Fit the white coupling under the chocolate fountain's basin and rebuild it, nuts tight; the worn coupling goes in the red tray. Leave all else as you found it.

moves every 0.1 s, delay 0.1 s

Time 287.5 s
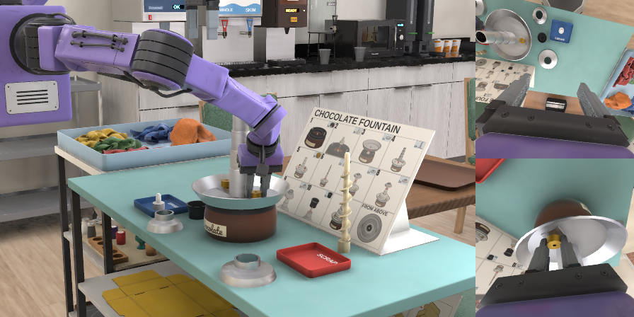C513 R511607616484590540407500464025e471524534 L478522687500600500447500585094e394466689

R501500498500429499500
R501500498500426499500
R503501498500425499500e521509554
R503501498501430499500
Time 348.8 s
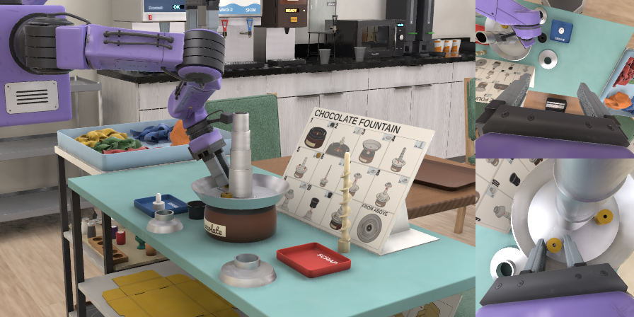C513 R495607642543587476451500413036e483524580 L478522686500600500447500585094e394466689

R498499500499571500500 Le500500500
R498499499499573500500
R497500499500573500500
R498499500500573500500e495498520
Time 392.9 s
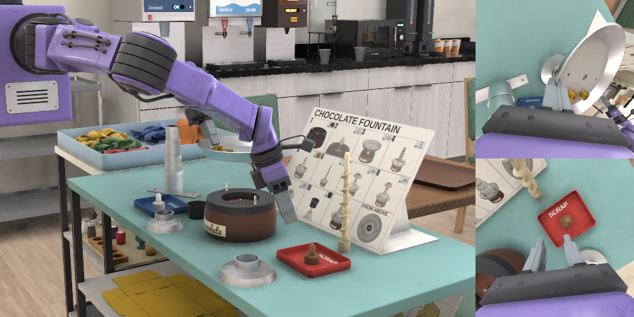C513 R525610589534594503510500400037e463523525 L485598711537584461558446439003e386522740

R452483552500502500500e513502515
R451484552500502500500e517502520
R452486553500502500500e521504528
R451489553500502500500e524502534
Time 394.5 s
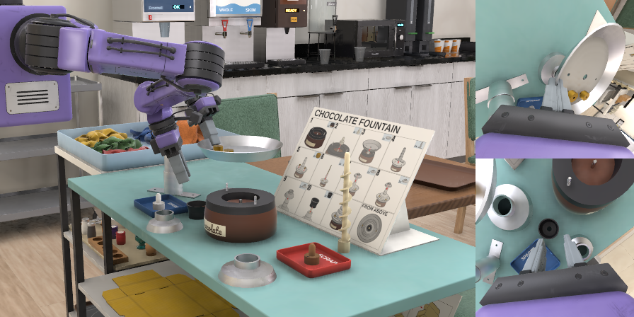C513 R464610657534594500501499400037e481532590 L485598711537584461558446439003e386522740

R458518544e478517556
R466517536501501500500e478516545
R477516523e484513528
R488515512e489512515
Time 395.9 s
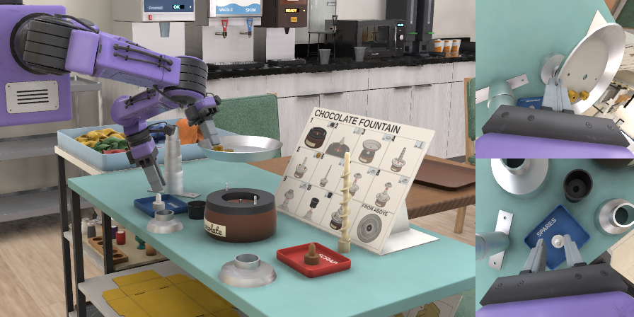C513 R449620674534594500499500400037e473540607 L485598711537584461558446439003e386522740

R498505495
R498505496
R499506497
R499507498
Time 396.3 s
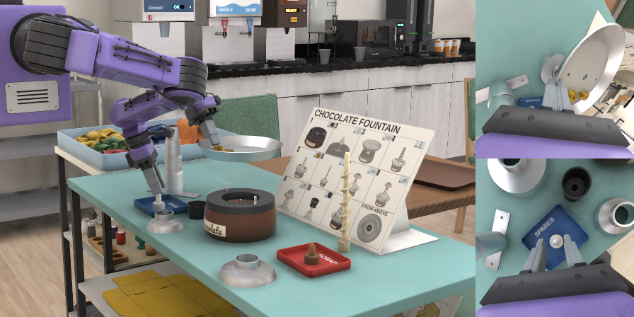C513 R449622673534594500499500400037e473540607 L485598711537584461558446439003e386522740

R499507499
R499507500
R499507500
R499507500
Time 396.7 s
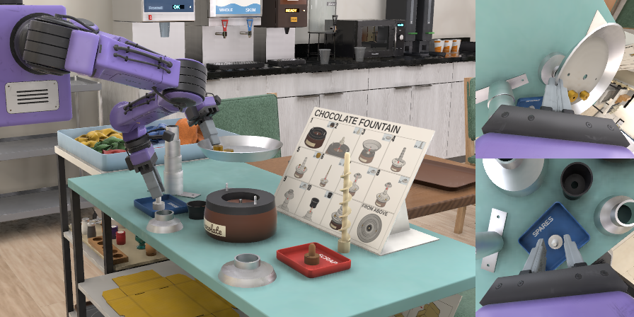C513 R449624672534594500499500400037e472541607 L485598711537584461558446439003e386522740

R499507500
R499507500e498507499
R500506499
hold
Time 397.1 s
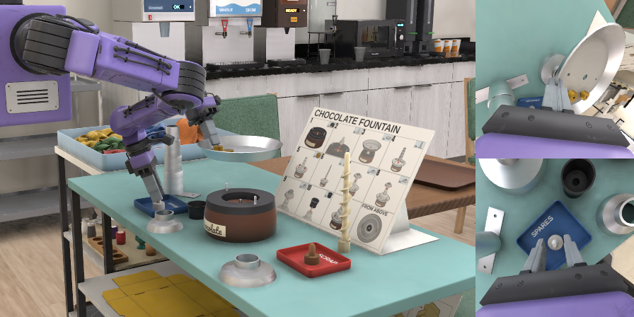C513 R448627672534594500499500400037e471543607 L485598711537584461558446439003e386522740

hold
R499500500500500500470
hold
hold
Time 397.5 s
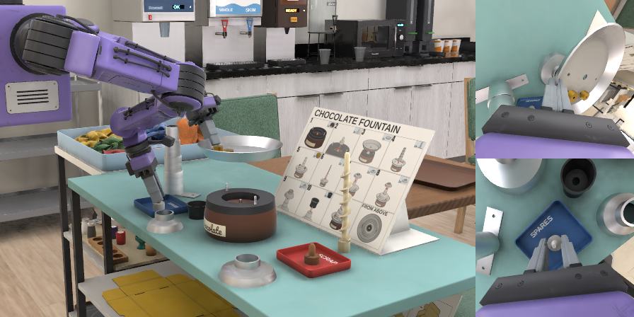C513 R449627672534594500499500400013e471543607 L485598711537584461558446439003e386522740

hold
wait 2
R500493500
R500485499
R503472497e508485495
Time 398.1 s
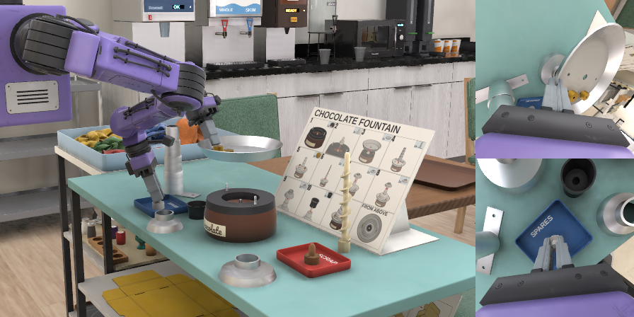C513 R449626672534594500499500400012e472542607 L485598711537584461558446439003e386522740

R508463493e512479490
R520461484e517477477
R532465474499499500500e521477463
R543471465499498500500e522478450
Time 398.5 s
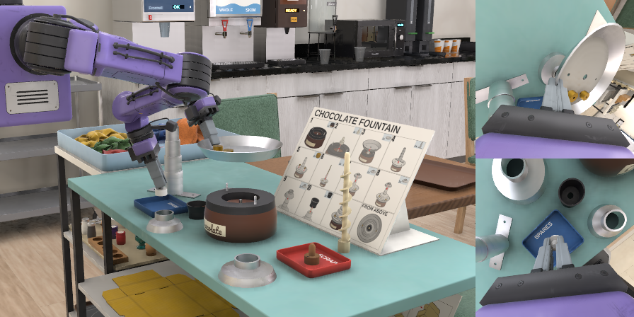C513 R454614669534594500499500400012e477536601 L485598711537584461558446439003e386522740

R550474459e520480441
R552476456500498500500e516480436
R553476456500498500500e510483436
R553476456e505484435
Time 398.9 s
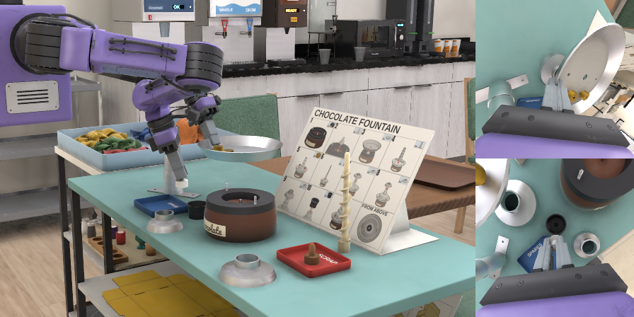C513 R470606655534594501502501400012e483529581 L485598711537584461558446439003e386522740

R553476456499498500500e500485435
R554476456499498499500e495487439
R553476457499498499500e491489441
R552479458500498499500
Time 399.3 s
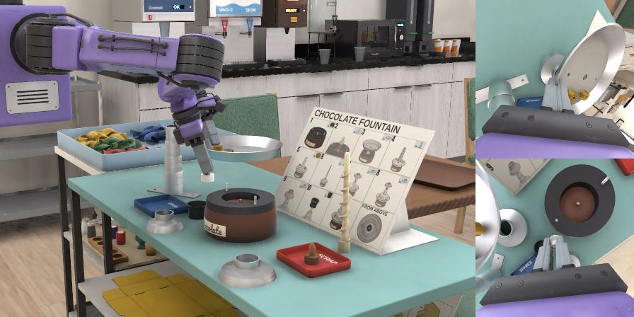C513 R488598641534594501504500400012e482525560 L485598711537584461558446439003e386522740

R548485461500498500500
R539499468
R528514476
R516521486
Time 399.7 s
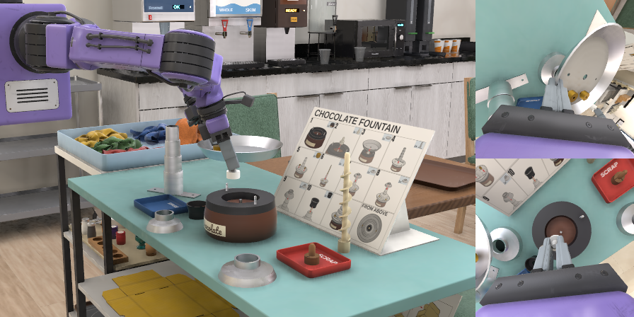C513 R501596630533594502506500400012e478523548 L485598711537584461558446439003e386522740

R508520493
R502513498500499499500
R500508499
R499504499
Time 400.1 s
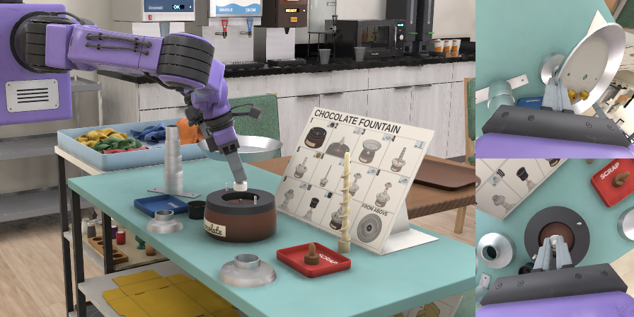C513 R503602628534594502507500400012e478525547 L485598711537584461558446439003e386522740

hold
hold
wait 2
R499501500
R500502500
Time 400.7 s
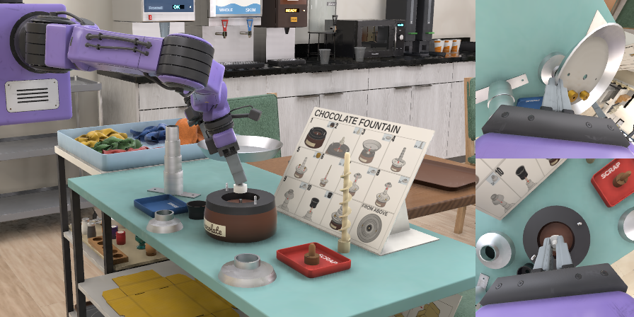C513 R503603628534594502507500400012e478525547 L485598711537584461558446439003e386522740

R500504500
R500506500
R499507500e500506501
R499507500
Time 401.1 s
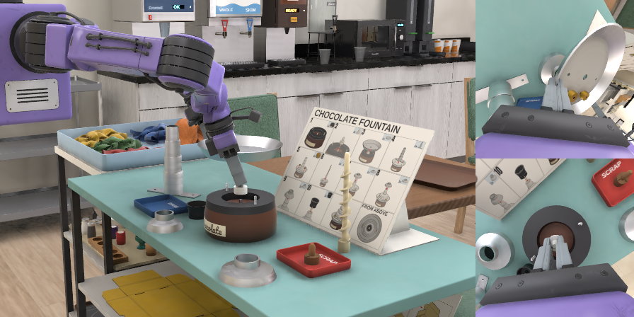C513 R503604628534594502507500400012e478526548 L485598711537584461558446439003e386522740

R499507500
R499507500
R499507499
R499507499
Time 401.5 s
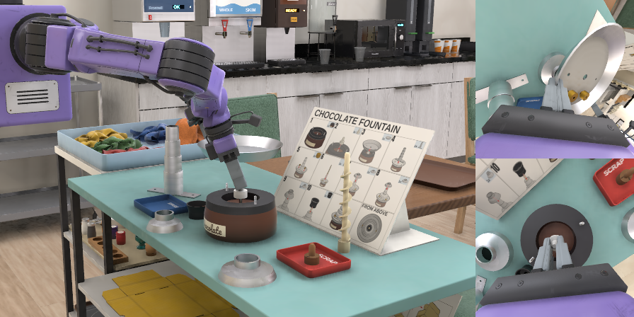C513 R503607628534594502507500400012e478527548 L485598711537584461558446439003e386522740

R499507499
R499507500
R500507500
R499507500
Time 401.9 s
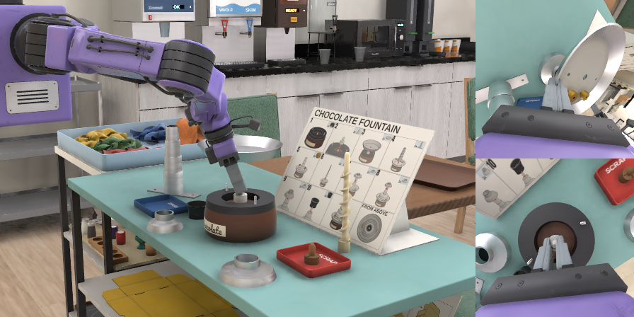C513 R503609628534594502507500400012e478528549 L485598711537584461558446439003e386522740

R499506499
R499504499
hold
hold
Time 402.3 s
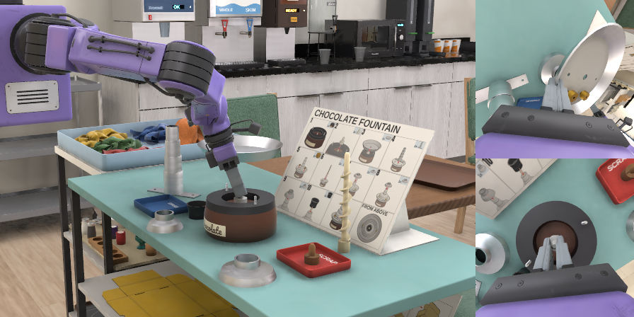C513 R503611628534594502507500400012e478528549 L485598711537584461558446439003e386522740

R499502500500501500524
hold
hold
R499499500500500500500
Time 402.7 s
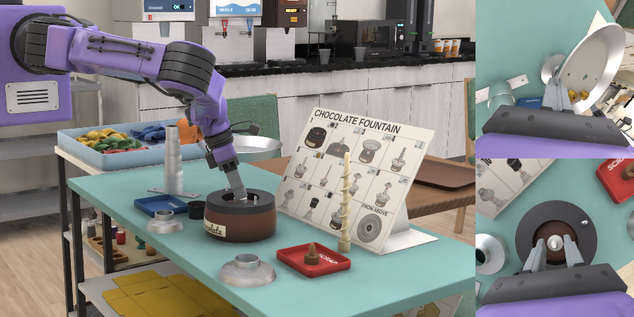C513 R503611628534594502506500400036e478529549 L485598711537584461558446439003e386522740

hold
R498494499
R496488499
R491475499
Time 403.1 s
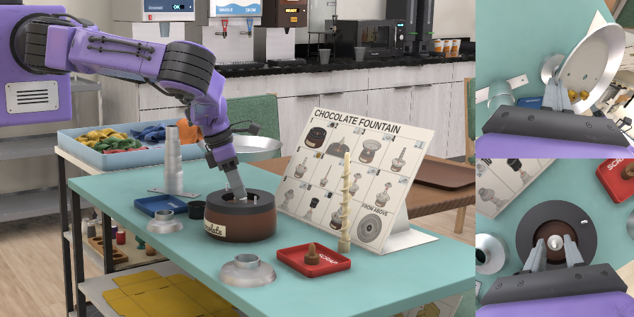C513 R503610628534594502506500400036e478528549 L485598711537584461558446439003e386522740

R485461500e497489489
R480447502500499500500
R475439506499497501503
R473435513499494501500
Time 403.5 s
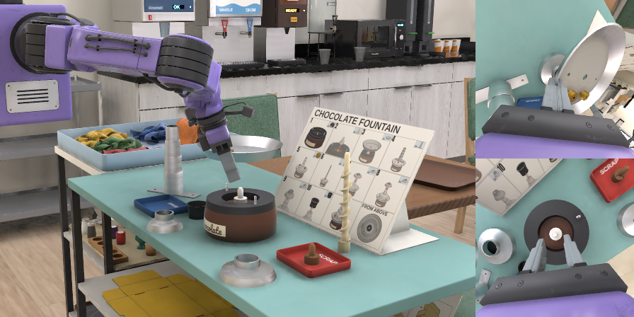C513 R497595629534594503507500400039e477523546 L485598711537584461558446439003e386522740

R472435521499492501500
R471439530499489501500e508478522
R471442537498487502505
R470447544498484502500
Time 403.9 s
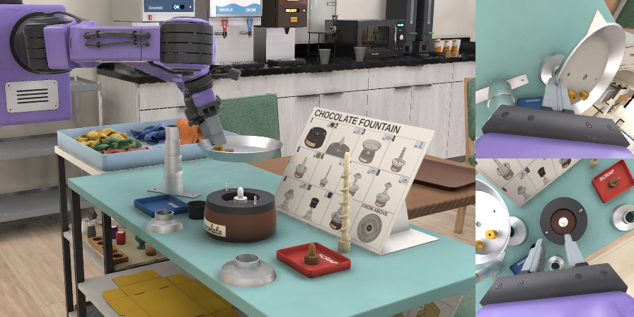C513 R489575637533594506518500402044e479516551 L485598711537584461558446439003e386522740

R471451550498482502503
R471455554498481502500e507476551
R472457555498480503503e504479552
R472457556499480503500e501482552 L499498500498500498500
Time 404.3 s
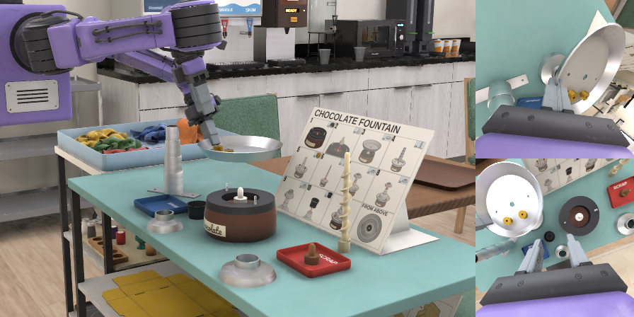C513 R480560654529595509538498407050e482508567 L485598711537584461558446439003e386522740

R472457556499480503503e497480552
R472458556499480503500e494482553
R471458556499480502503e490482553
R471458556499479502500e487485553 L500497499
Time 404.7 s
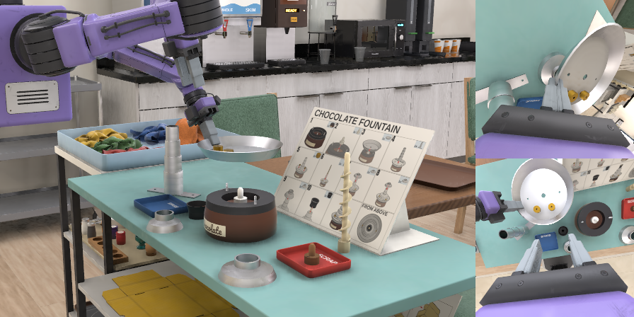C513 R471547672523596513558498418056e481501584 L485598711538584461558445439003e386522740

R472458556499479502503e483485553
R472458555499480503500e479487554
R472458555499480503503e474487554
R472458554500480502500e470488553
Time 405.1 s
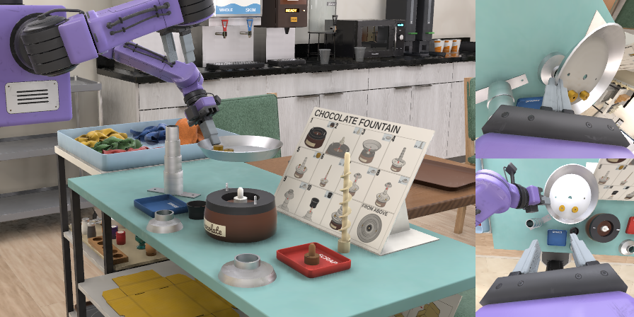C513 R462533690516597516575498434062e474496602 L485598711538584461558445439003e386522740

R473460553500481502500e466490552
R476466546500483502500
R481475537500486501500
R487488525500491501500 L499498499
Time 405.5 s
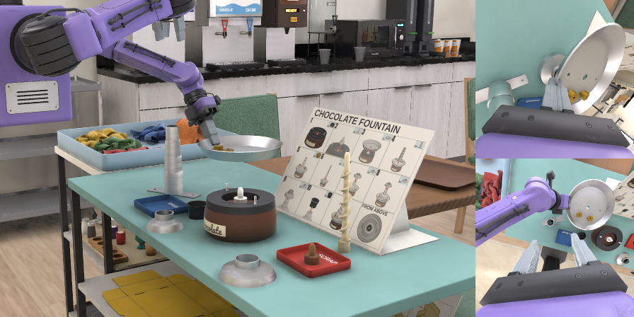C513 R454521706510598517587500450062e463493618 L485598711538584461558445439003e386522740

R494501514501495500500
R498506506
hold
hold
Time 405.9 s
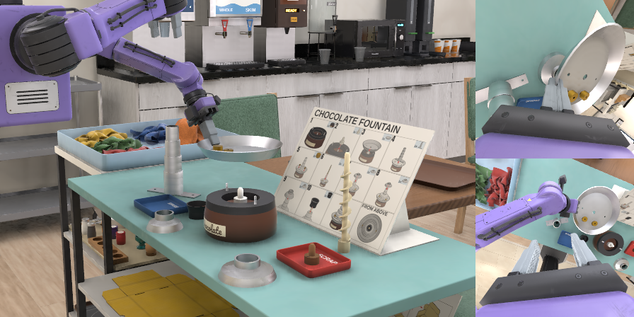C513 R452522710509598518589500454062e461494621 L485598711538584460558445439003e386522740

hold
hold
L500492499
L500486498
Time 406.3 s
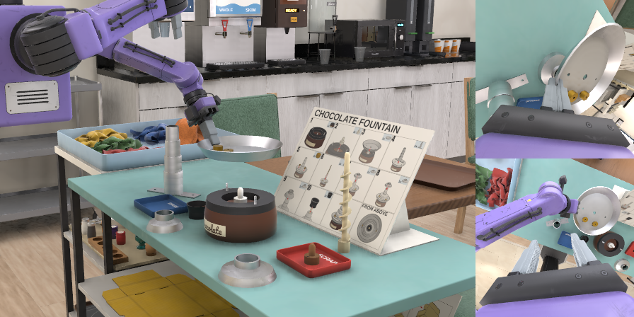C513 R452522710509598519589500454062e461494621 L485598711538584460558445439003e386522740

L500479491
L500477482
L500483466
L500491451e511489493
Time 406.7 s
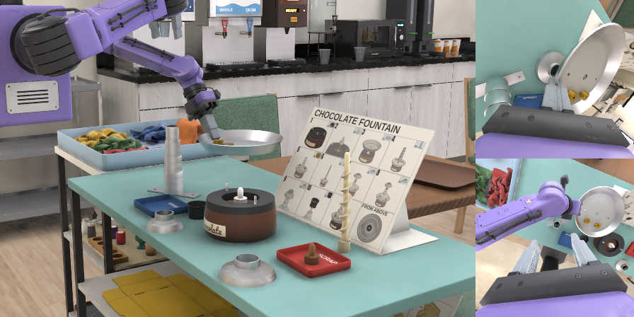C513 R453522710509598518589500454062e461494621 L485592706538584461558445440003e386518740

L500500440499501499500e518492488
L500503434498502499500e522493484
L500505431498502499500e525493480
L500505431e526492477
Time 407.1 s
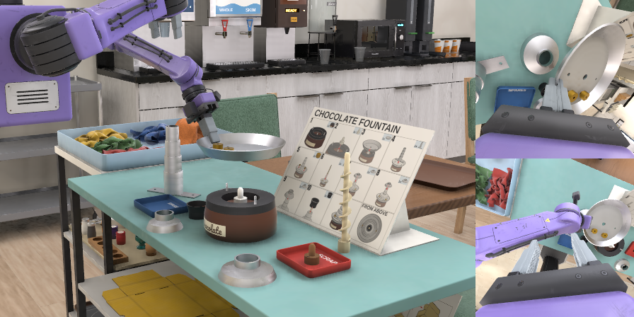C513 R453522710509598519589500454062e461494621 L486593686537584461558446439003e392514735

L499505431498502499500e527494474
L499505431e526498473
L499505431e526499470
L499505434498502498500e526500468
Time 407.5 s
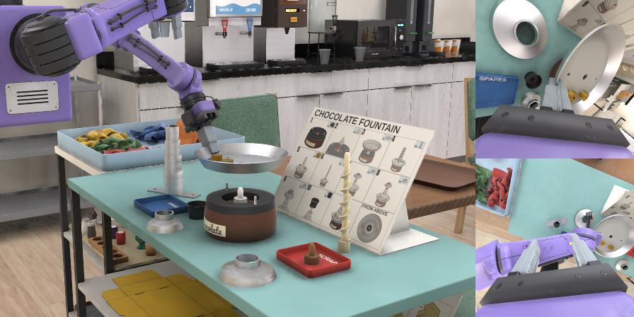C513 R453522710509598518589500454062e461494621 L486596664537584461558446438003e402511725

L499506443e523500469
L499506454e518501474
L499508471e513506482
R499500500 L499509485e508508490
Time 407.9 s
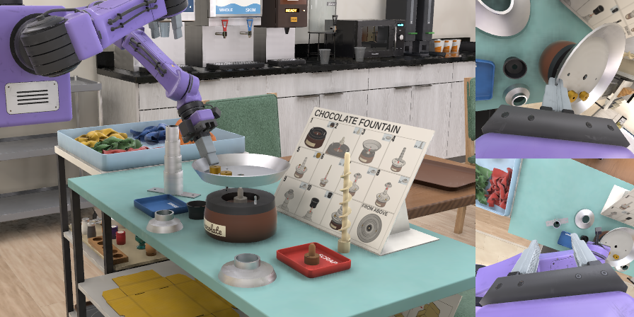C513 R453522710509598519589500454062e461494621 L486599648536584460556446438003e408511715

L500507495e504509497
L500504499e502506499
L500501500e501503500
L499500500499500499500e501502500
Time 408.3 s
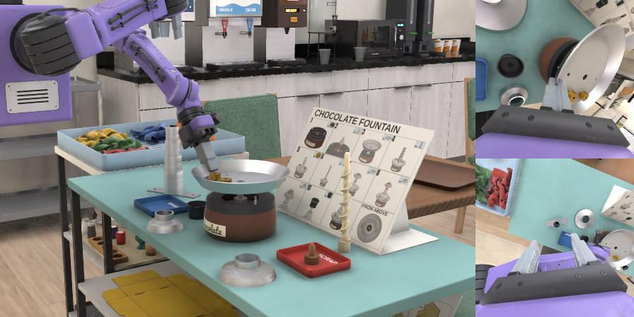C513 R453522710509598519589500454062e461494621 L486601647536584460556446438003e409512714

Le500503501
L499498500e501503501
Le499502503
hold
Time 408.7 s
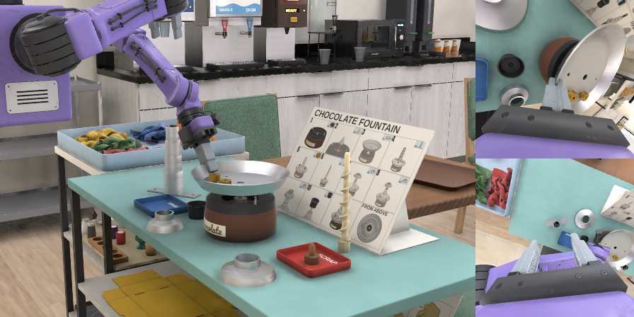C513 R453522710509598519589500454062e461494621 L486601646536584460556446437003e409512714

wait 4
L500497499
hold
hold
hold
L500500499
L500502499
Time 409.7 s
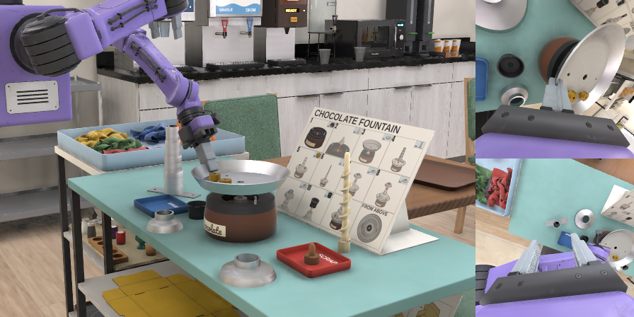C513 R453522710509598519589500454062e461494621 L486601646536584460556446437003e409512714

L500504500
L500505500
L499505500
L499505500e501508501
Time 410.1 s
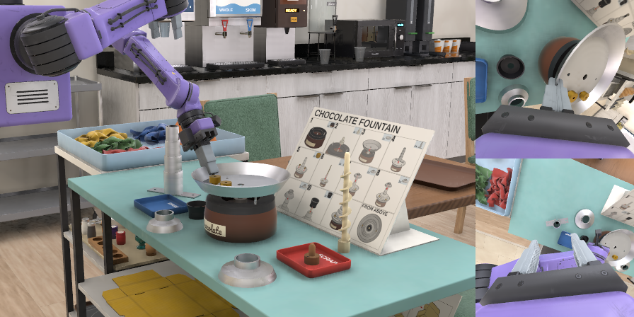C513 R453522710509598519589500454062e461494621 L486603646536584460556446437003e410514713

L499505500e500507502
L500506500e501507500
L500506500e501506500
L499507499e501507500
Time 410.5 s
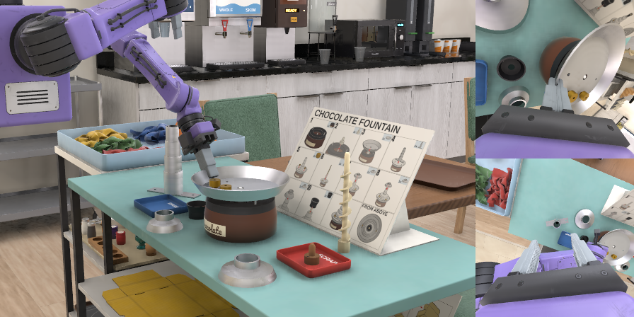C513 R452522710510598519589500454062e461494621 L486606647537584460556446438003e410515713

L500506499e501506500
L500505499e501506500
L500505499e501507500
L499505499e500506501
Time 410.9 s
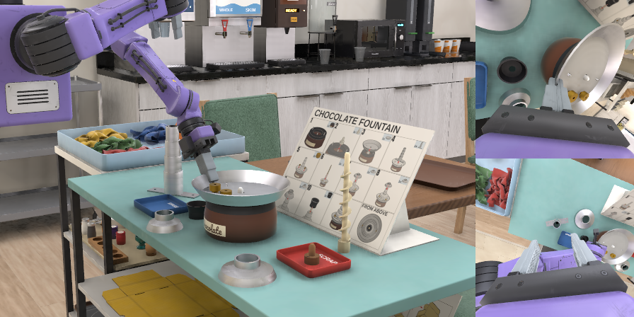C513 R453522710509598519589500454062e461494621 L486608646536584460557446437003e410517712

Le500506501
hold
hold
hold
L500499499500500500517
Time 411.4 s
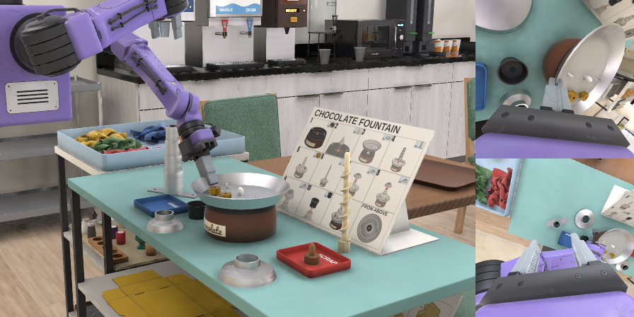C513 R453522710509598519589500454062e461494621 L486609646536584460557446437003e410518712

hold
hold
hold
L500500501
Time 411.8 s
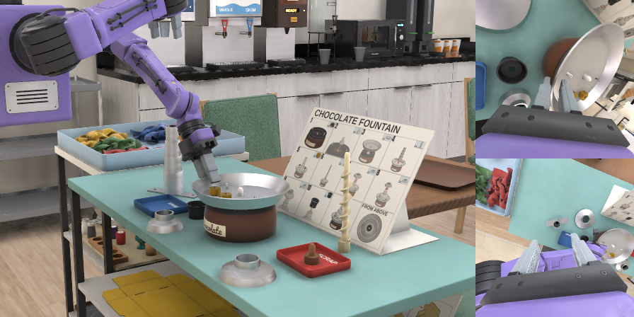C513 R452522710510598519589500454062e461494621 L486609646536584460557446437020e411518712

L497495503
L494487507
L489474514
L487465522e482476526
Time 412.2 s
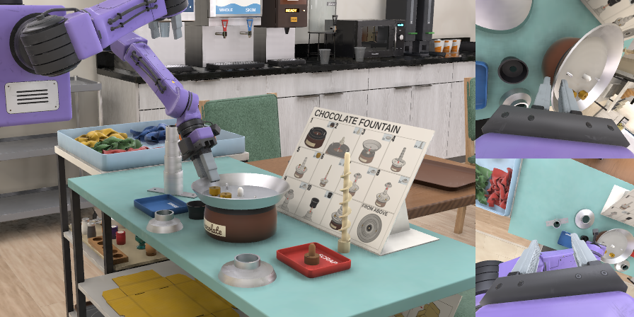C513 R453522710509598519589500454062e461494621 L485607647536584460557446437020e409514714

L491464535e476484534
L497470547500500500503
L505478559
L510484566
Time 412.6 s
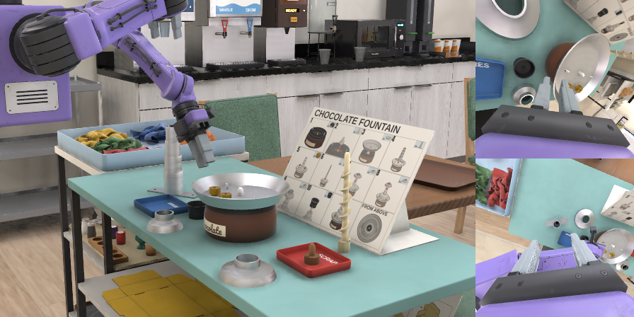C513 R452522710510598519589500454062e461494621 L482596659537584461556446437023e401510725

L513486569
L514487570499500501503
L513486571
L513486571
